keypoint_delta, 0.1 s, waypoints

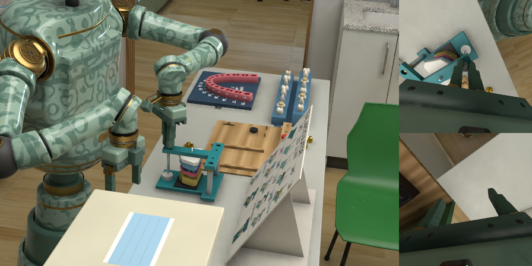R -145 824 1381, 1 100 -1, 51 0 86, 90. L -50 841 1666, 0 100 0, -54 0 84, 13. Base. Camera 974, 2 44 90, 100 -4 0

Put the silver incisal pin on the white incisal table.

R500500500500500501500500501 L501502500505501489492501510 B500500500
